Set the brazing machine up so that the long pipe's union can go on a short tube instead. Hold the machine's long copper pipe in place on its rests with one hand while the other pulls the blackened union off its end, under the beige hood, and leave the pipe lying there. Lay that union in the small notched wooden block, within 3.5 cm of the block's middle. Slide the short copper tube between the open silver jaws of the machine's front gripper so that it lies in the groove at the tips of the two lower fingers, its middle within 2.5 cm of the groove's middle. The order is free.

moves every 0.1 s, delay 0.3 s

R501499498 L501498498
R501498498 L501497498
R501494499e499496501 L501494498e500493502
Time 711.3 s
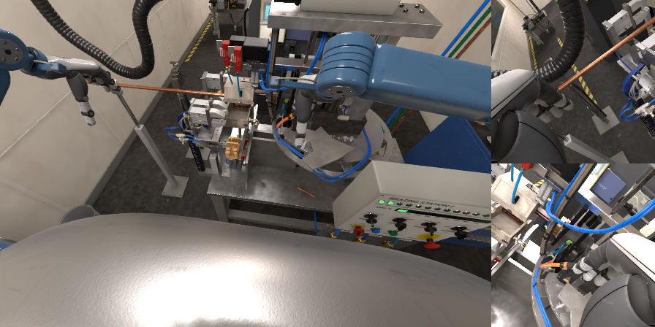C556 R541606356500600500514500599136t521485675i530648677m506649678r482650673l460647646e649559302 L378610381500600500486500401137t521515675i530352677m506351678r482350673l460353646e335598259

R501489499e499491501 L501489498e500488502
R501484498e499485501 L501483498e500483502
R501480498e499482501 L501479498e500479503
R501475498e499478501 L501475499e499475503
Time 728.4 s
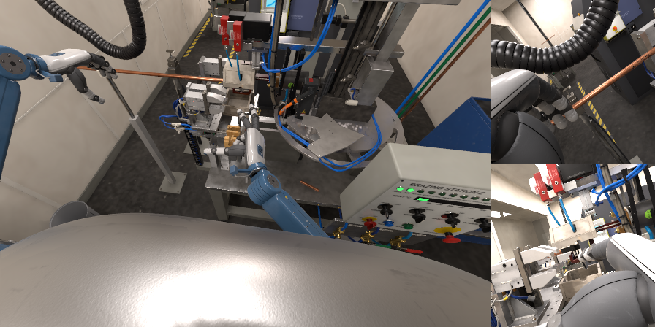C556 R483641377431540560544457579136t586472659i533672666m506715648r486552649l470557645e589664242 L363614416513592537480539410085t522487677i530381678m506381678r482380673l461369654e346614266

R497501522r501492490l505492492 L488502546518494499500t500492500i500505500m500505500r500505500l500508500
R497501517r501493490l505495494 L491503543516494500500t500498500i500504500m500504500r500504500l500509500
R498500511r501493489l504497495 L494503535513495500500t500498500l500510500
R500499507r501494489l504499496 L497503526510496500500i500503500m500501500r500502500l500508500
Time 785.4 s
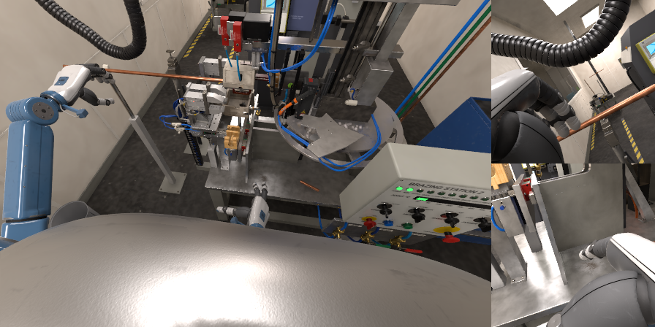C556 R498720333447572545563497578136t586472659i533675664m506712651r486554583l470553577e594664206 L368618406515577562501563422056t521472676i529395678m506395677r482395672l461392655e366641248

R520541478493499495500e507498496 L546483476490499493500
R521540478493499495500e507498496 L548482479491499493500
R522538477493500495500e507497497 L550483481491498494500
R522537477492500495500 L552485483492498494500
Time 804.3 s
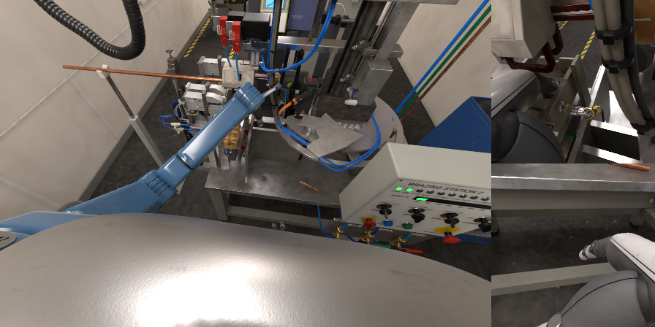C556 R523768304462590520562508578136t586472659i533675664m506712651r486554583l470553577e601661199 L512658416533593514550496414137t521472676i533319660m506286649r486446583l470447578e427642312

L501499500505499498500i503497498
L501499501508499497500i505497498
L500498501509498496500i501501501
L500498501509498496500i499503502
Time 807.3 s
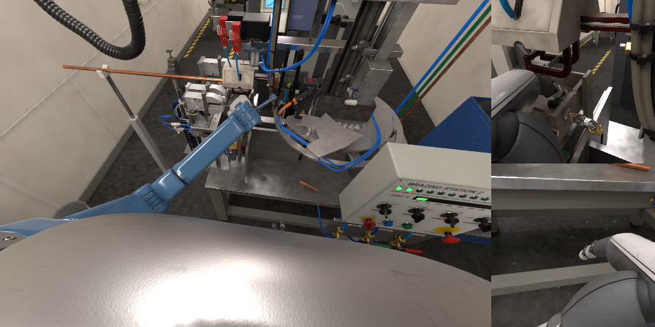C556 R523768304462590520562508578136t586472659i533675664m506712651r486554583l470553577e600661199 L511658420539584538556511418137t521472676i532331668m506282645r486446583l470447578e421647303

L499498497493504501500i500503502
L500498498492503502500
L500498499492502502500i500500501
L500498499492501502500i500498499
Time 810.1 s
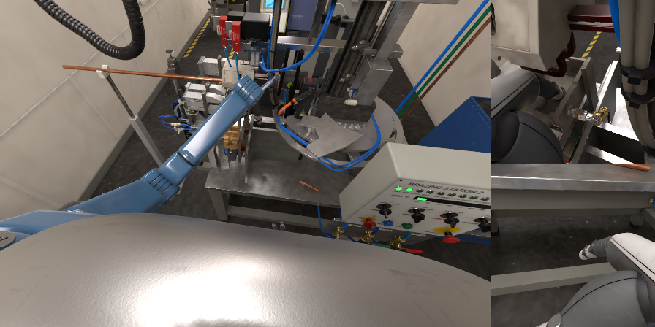C556 R523768304462590520562508578136t586472659i533675664m506712651r486554583l470553577e600661199 L510656417535593512557489419137t521472676i532332668m505295657r486446583l470446578e429641313

Li498496498m504508506
Li498496498
Li497496498m504507505
hold
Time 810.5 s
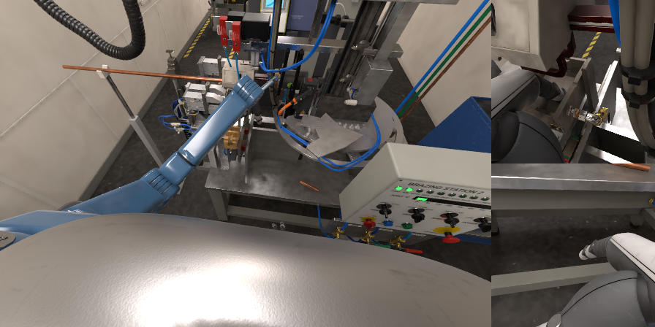C556 R523768304462590520562508578136t586472659i533675664m506712651r486554583l470553577e600661199 L510656417535593513557490419133t521472676i533336670m506299660r486446583l470446578e429641313

Li496497498m504507505
L500499499501500499500m503507505
L499499498503500499500i496495497
L499498498504500499500i498492496m502507505
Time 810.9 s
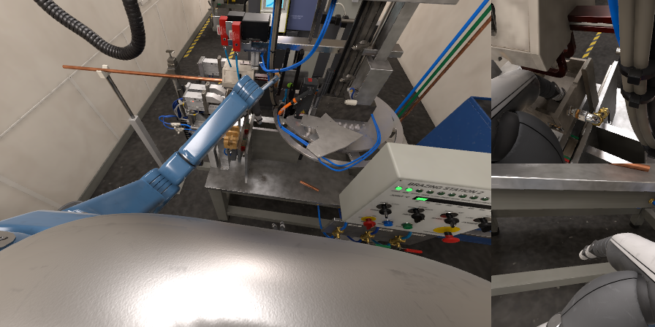C556 R523768304462590520562508578136t586472659i533675664m506712651r486554583l470553577e600661199 L510656417535593513557490419133t521472676i532337671m506300660r486446583l470446578e429641313

L499498498503501498500i499492496m501506505
L500498498503501498500i501492496e494500499
Li502492496m502507505
hold
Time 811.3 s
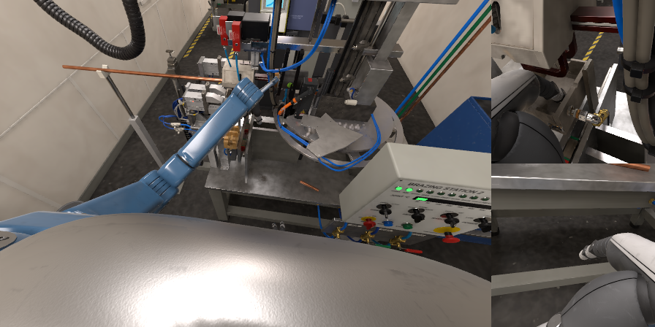C556 R523768304462590520562508578136t586472659i533675664m506712651r486554583l470553577e600661199 L510655417536592517557492418132t521472676i530338671m506300660r486446583l470446578e427642311

Li500494497
Li497496498
Li495496498
hold
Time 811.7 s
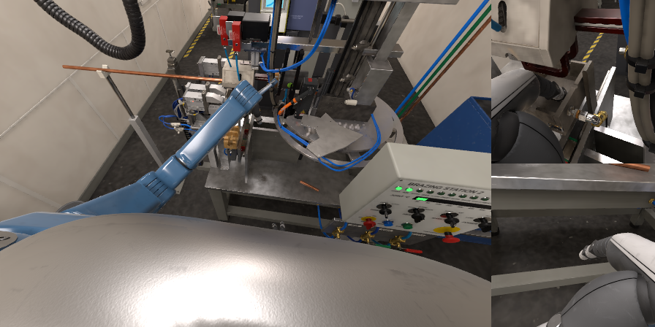C556 R523768304462590520562508578136t586472659i533675664m506712651r486554583l470553577e601661199 L510655417537591518556493418133t521472676i534335670m504301661r486446583l470446578e426642311

L499498499502499501500i495496498
L500498498503498501500
L501498496506496502500i496497498
L502497495509494503500i498496498
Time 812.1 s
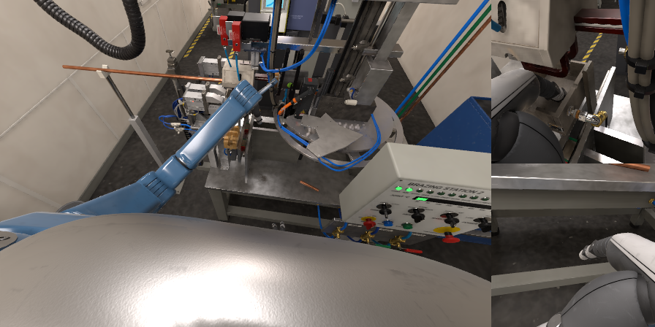C556 R523768304462590520562508578136t586472659i533675664m506712651r486554583l470553577e600661199 L510655417537591518557493418131t521472676i532337671m504301661r486446583l470446578e426642311

L503497494511493504500i500496498
L503498493511493504500i502497498
L503498493511493504500i503497498
L502496493510494504500i503497498
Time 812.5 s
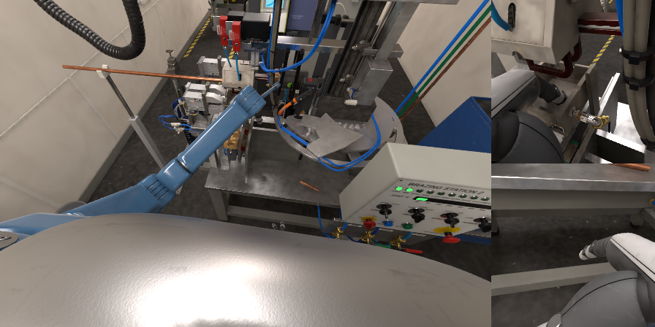C556 R523768304462590520562508578136t586472659i533675664m506712651r486554583l470553577e601661199 L510654416533590529562503422130t521472676i530340672m504302662r486446583l470446578e427644308

L502494492507496503500i502496498
L502492490504498503500i500496498
L502490489i498496498
L502488489500501501500i496496498
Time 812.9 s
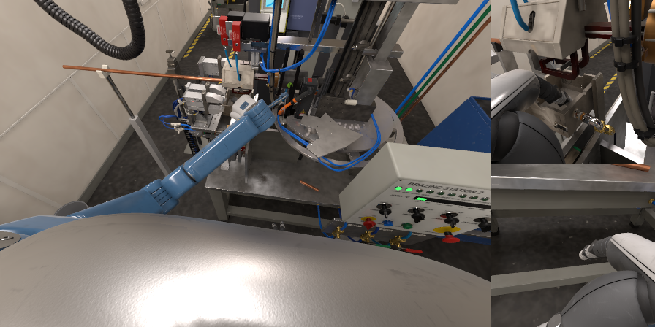C556 R523768304462590520562508578136t586472659i533675664m506712651r486554583l470553577e600661199 L511653415524586545568518429126t521472676i533343674m506306665r486446583l470446578e429647305

L502488488499502501500i495496498e499497504
L502487486498502501500i496496498e499497504
L501487484497502500500i499496498e500499502
L502486482496502499500i502496498e501500500
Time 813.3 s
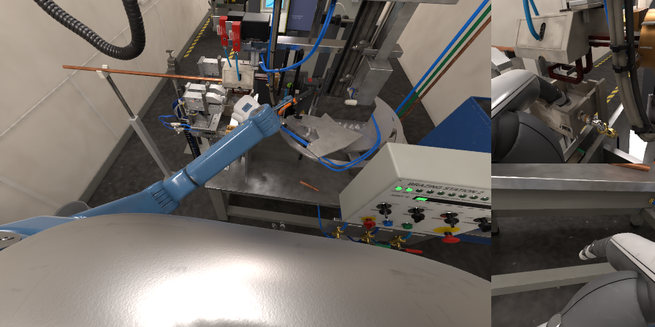C556 R523768304462590520562508578136t586472659i533675664m506712651r486554583l470553577e600661199 L512649411522586547568521430126t521472676i530345674m506306665r486446583l470446578e429647305

L501487480495502498500i504497499e501501499
L502488478495503497500i505496499e502501498
L500491476494503497500i505497498e500503496
L497493474494502497500i502497498e500504494
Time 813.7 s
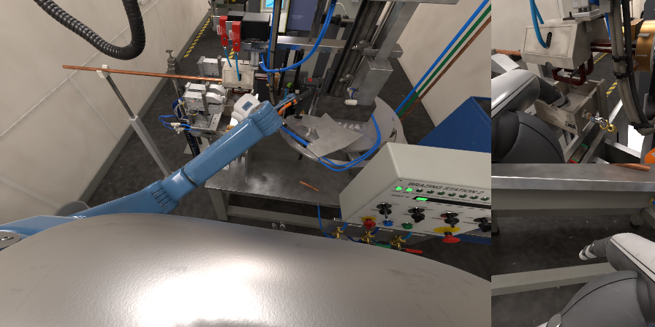C556 R523768304462590520562508578136t586472659i533675664m506712651r486554583l470553577e600661199 L513644404524587543566518427125t521472676i530345675m506306665r486446583l470446578e429647305

L495498471495501498500i499496498e498506491
L493502470495500499500i497496498e496507488
L492504470495500499500e495507487
L492504471495500499500e495507488
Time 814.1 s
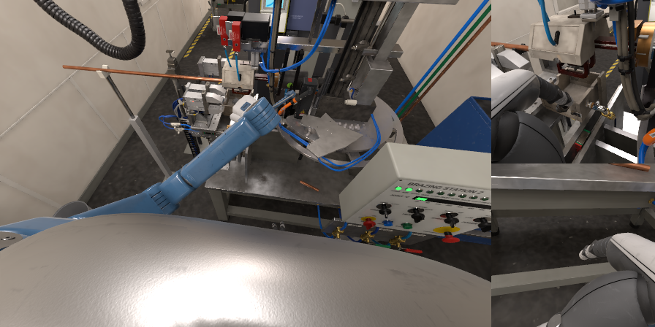C556 R523768304462590520562509578136t586472659i533675664m506712651r486554583l470553577e600661199 L513641393529589535564509424124t521472676i534347675m507307665r486446583l470446578e428649302

L493504476495500499500
L495502484i500496498
L497501491498500500500
Li500496498
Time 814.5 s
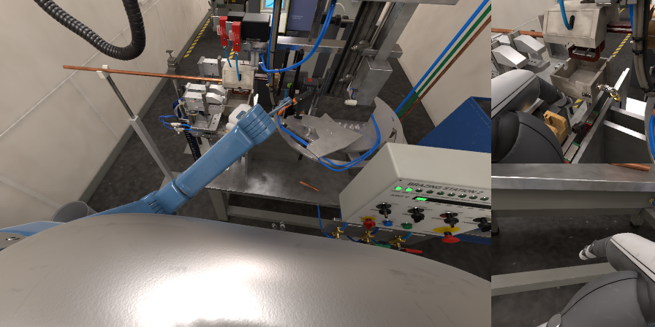C556 R523768304462590520562508578136t586472659i533675664m506712651r486554583l470553577e600661199 L510643381531590530565503424124t521472676i531347675m507307665r486446583l470446578e426652297

Li500496499
hold
hold
Lt500502501i499500500m500505502
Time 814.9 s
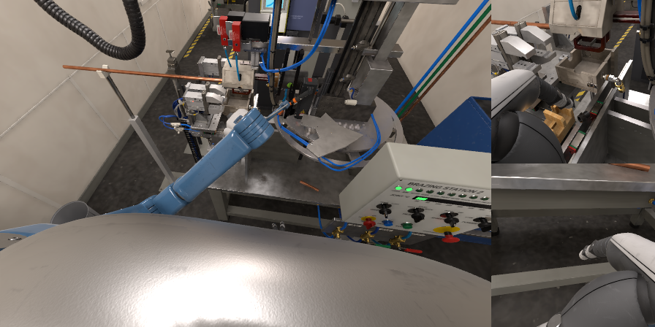C556 R523768304462590520562508578136t586472659i533675664m506712651r486554583l470553577e600661199 L509643377532591528565501424123t521472676i531349676m507307665r486446583l470446578e426653295

Lt499513503i496502501m499538513r500500501
Lt500527502i493504501m499604495r500500503l500500501
Lt501532499i492506501m501614455r500498507l500499504
Lt501529496m503575435r500499506
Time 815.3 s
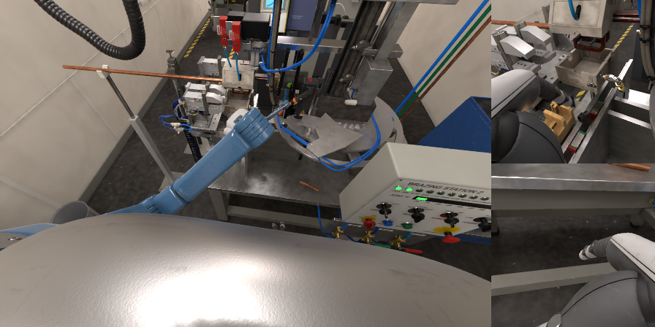C556 R523768304462590520562508578136t586472659i533675664m506712651r486554583l470553577e600661199 L509643377531591528565501424124t521474677i531345675m507312668r486446583l470446578e426653296

Lm503525451l501500503
Lr500499502l501500502
Lm500501491r500499502l500499502
Li499498499r499498503l500499502
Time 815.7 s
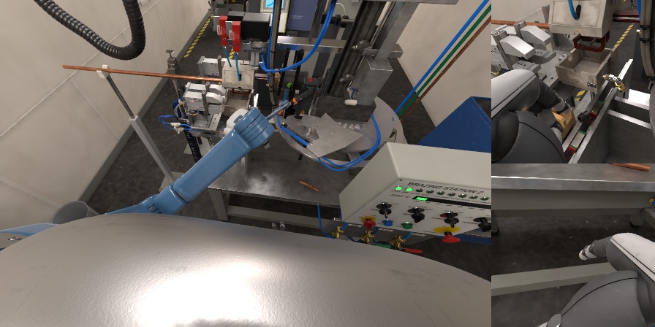C556 R523768304462590520562508578136t586472659i533675664m506712651r486554583l470553577e600661199 L509643377531591528565501424094t521512676i522357678m508436620r486445590l470446582e426653296

L499499500500501501500t500496501i500501500
L499500501500503503500t500493502i500504500
L499500503499505505500t500491501i500505499
L498501505499507507500t500490500i500504498
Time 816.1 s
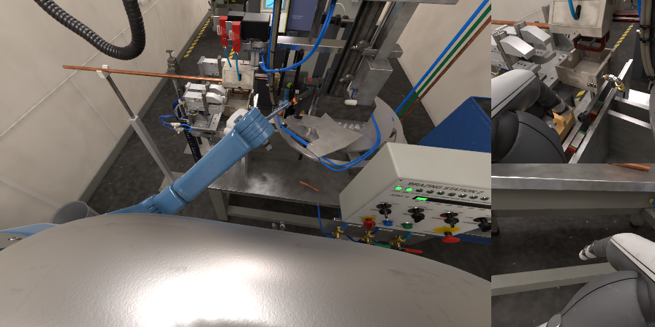C556 R523768304462590520562508578136t586472659i533675664m506712651r486554583l470553577e600661199 L509643378531591528564501424095t521515675i521360679m509438606r486444593l470445584e426652296

L498501506499509510500t500490500
L498501507498510512500t500490500i500504499
L498502508498511513500t500490500i500507500
L497502509498512513500t500490500i500510500e490484520
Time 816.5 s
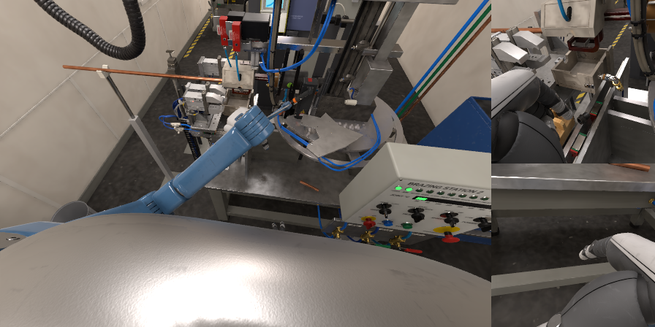C556 R523768304462590520562508578136t586472659i533675664m506712651r486554583l470553577e600661199 L508644379525594524558505419078t522503677i522369679m509438605r486443594l470445585e423649300

L498503508498512513500t500490500i500510500e490484520
L498502508498512513500t500490500i500510500
L498502507498512513500t500491500i500510500
L498502508498512513500t500491500i500511500
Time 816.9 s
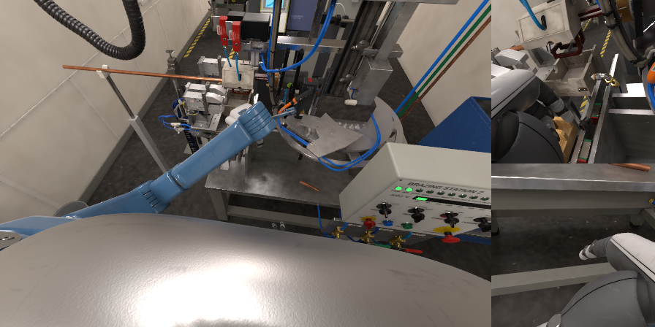C556 R523768304462590520562508578136t586472659i533675664m506712651r486554583l470553577e600661199 L507646383510598518542513410061t521490677i522378678m509438605r486443594l470445585e420643309

L498503507498512513500t500491500i500511500
L498503508498512513500t500491500i500510500
L498503508498512512500t500490500i500505500
L498503507498512512500t500501500i500501500
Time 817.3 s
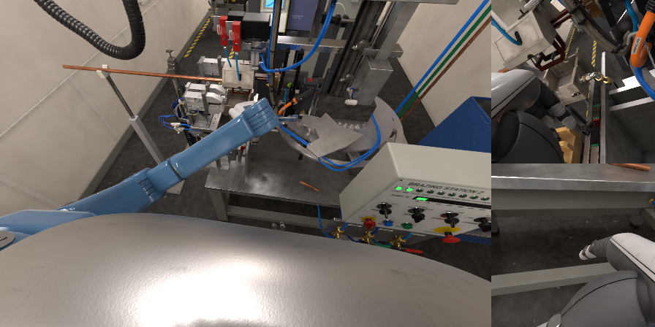C556 R523768304462590520562508578136t586472659i533675664m506712651r486554583l470553577e600661199 L505648386492599515522516404042t521478677i522392678m509438605r486443594l470445585e418637315

L499503507499511512500t500496499i500507499m500500499r500500499l500499499
L499504507499510511500t500498500i499503500m500500501r501500500l500499500
L500505508498509510500t500497500i500502500m500500501
L501506508499508508500t501490498i501508498m500500498r500499498l501500498e498489509
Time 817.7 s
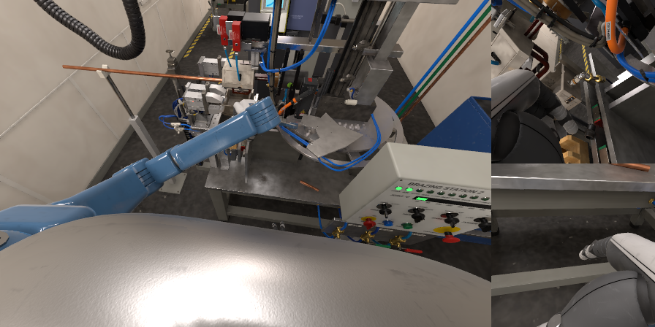C556 R523768304462590520562508578136t586472659i533675664m506712651r486554583l470553577e600661199 L504649390476596514502515401032t521471677i522398678m509438605r486443594l470445585e416632321

L502505508499507507500t500498500i499500500m500499500r499500500l501500500
L501506508499506506500i499497500m500500501
L502506509499506505500t499503501i499496501
L502507508499506505500r500500501
